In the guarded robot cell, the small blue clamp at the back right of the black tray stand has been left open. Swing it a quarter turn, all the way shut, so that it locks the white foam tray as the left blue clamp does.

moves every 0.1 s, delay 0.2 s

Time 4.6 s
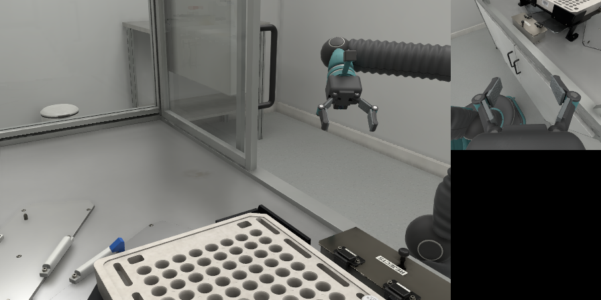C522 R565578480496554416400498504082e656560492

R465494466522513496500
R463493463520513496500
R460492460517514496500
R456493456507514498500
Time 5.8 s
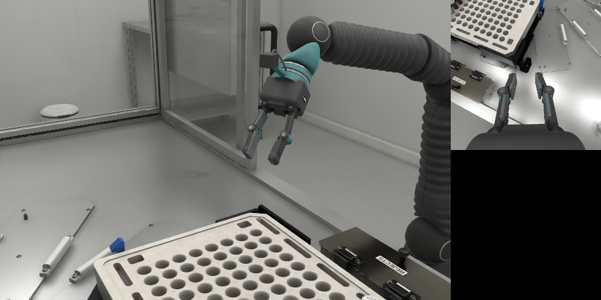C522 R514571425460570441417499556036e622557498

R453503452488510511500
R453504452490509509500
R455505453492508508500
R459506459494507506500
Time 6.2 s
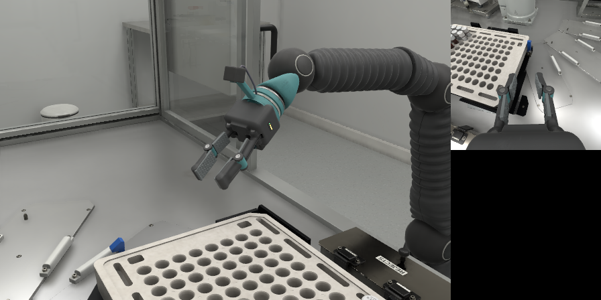C522 R496572407444553436425500566036e610560489

R466505465496505504500
R475504475497504502500
R484503484
R492500493499501501500
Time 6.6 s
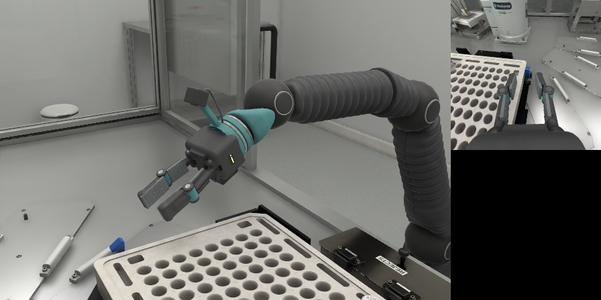C522 R477574386432541439433500574036e595567476

hold
R500500501
hold
R499501500
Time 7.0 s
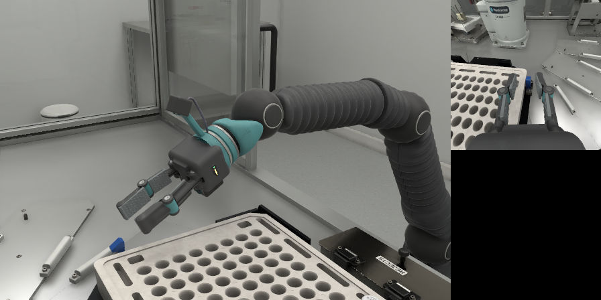C522 R473575382431539440434500576036e590570472

R496503498
R493507496500501500500
R491510495
R490511494
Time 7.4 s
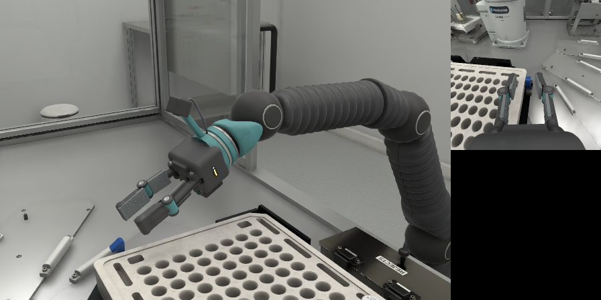C522 R472575382431539440434500576036e590570472

R490510495501500501500
R492509496
R495505497500501500500
R497503498
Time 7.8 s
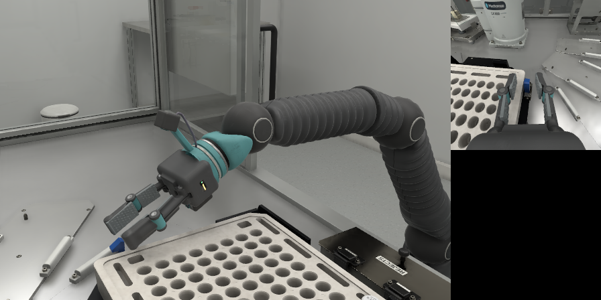C522 R468580379430539440435500576036e586573470

hold
hold
R500499500500500500464
hold
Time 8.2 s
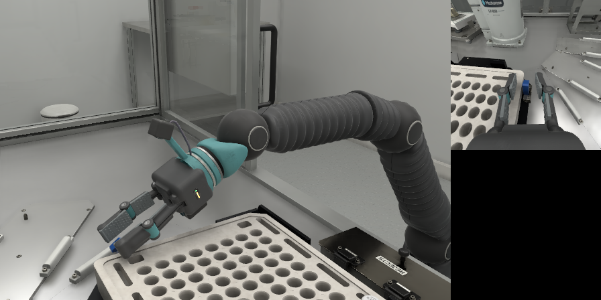C522 R467582378429539441436500577036e585574468

hold
hold
hold
hold
hold
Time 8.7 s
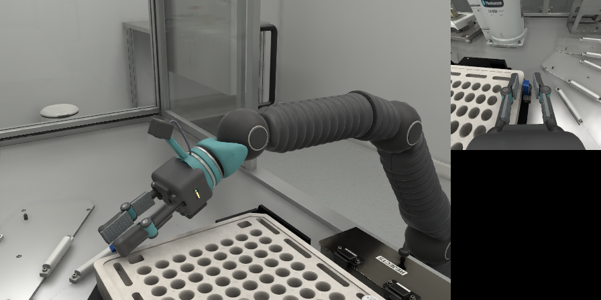C522 R467582378429539441436500577020e585574468

hold
R500500501500499500500
R500501501500496500500
R500501501500492500500
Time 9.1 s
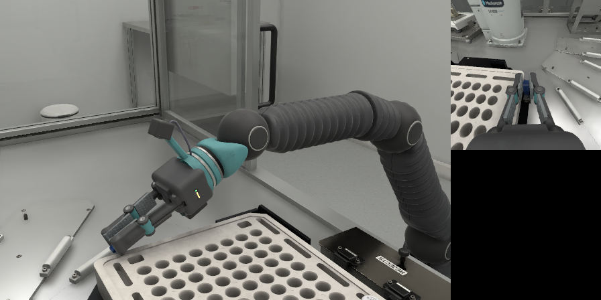C522 R467582378429539441436500577012e585574468

R500501501500487500500
R500501501500483501500
R500501501499482501500
R500501501499482501500
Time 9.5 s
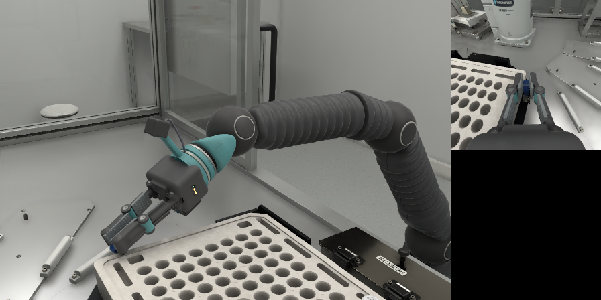C522 R467582378439539431425500566012e583575470

R500501501499481501500
R500501501498481501500
R500501501498481501500
R500501501498482501500
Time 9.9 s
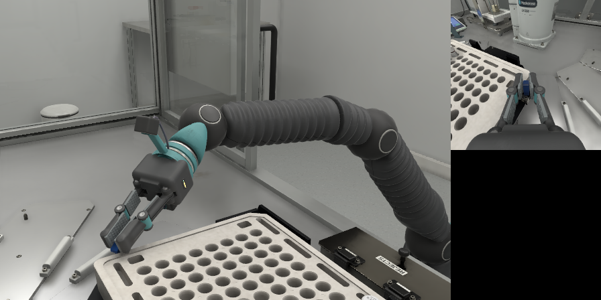C522 R467582378460536416410500543012e575579471

R500501501498485501500
R500501501499489501524
hold
hold
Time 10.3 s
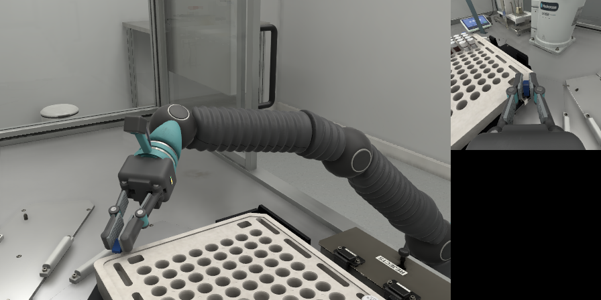C522 R467582379481533408402500520012e563589471

R500501501500500500500
hold
hold
hold
hold
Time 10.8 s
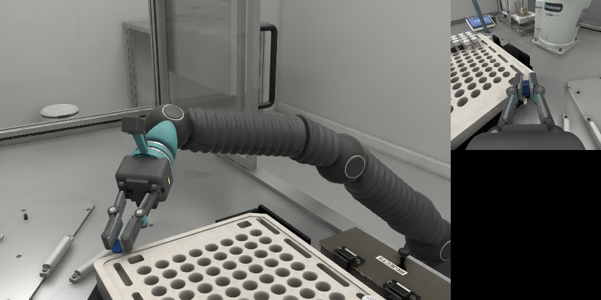C522 R467582379483533407402500518012e560592470

hold
hold
hold
R501499499501504500500
R501498499502509500500
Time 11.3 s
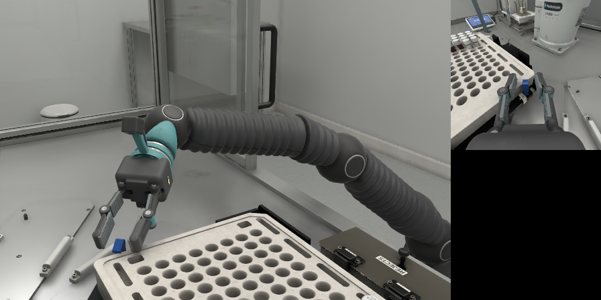C522 R467582379483533407402500518036e560592470

R501497499503514499500
R499499500503517499500
R501499500503518499500
R501499500504519499500
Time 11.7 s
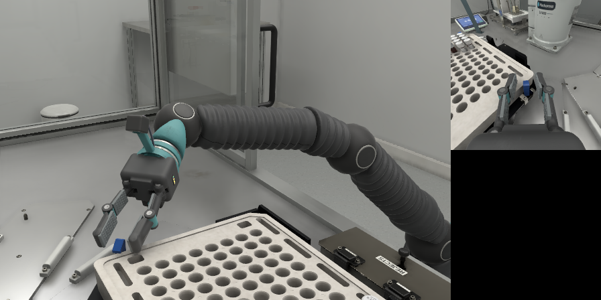C522 R467581379473535410404500529036e567586471

R500500499503520498500
R500501499503519498500
R500501499502519499500
R500500499502518499500
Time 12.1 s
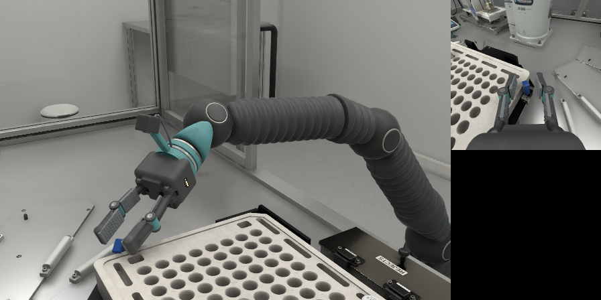C522 R467581378451540423416500554036e577578471

R500500499501515499500
R500501500500510500500
R500501500500505500500
hold
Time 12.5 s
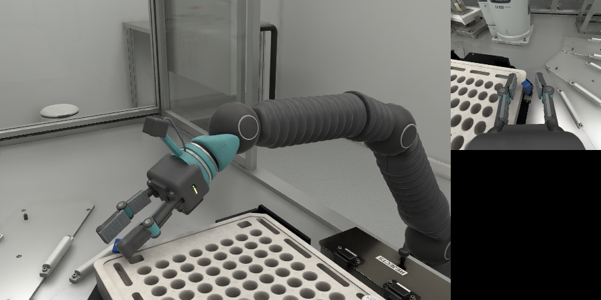C522 R467581378435542436430500571036e583576468

hold
hold
R500500500500500500464
hold
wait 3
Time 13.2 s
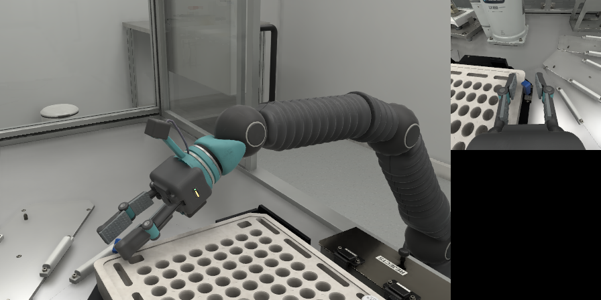C522 R467582378431542441435500576036e584575467

hold
hold
hold
hold
